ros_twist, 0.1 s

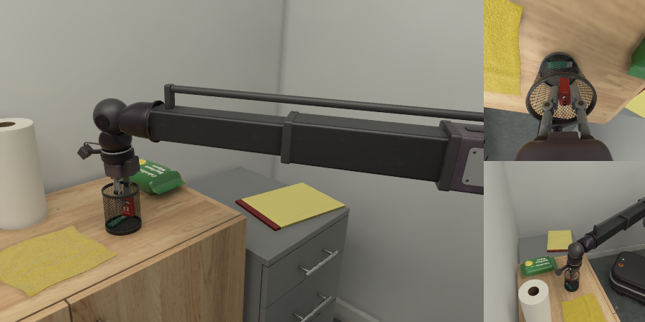R 352 907 193, 9 -4 -100, 93 -36 10, 17. Camera -459 676 601, 93 -4 -36, -3 -100 3

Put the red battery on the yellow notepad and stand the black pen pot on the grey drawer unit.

twist: {linear: {x: 0.000, y: 0.001, z: 0.093}, angular: {x: -0.02, y: -0.05, z: 0.00}}
gripper: {position: 0.010}
